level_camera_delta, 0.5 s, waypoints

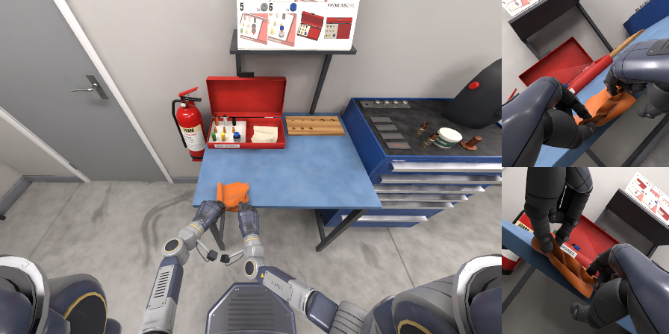R -37 729 339, -14 62 77, -12 -79 61, 23, tips 14 21 124, 15 74 125, 6 43 74, -10 40 66, -21 39 59. L -115 699 327, 29 79 55, -37 62 -70, 0, tips 16 -40 124, 16 -55 125, 6 -44 67, -10 -42 60, -21 -41 54. Base. Head 0 52. Camera 1572, 0 79 62, 100 0 0

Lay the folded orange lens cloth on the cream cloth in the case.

R498506507532506505499t500500500i500500500m500500500r500500499l501500499 L500500500t500497499i501503499m500500499r500500500l500500500 B500500500
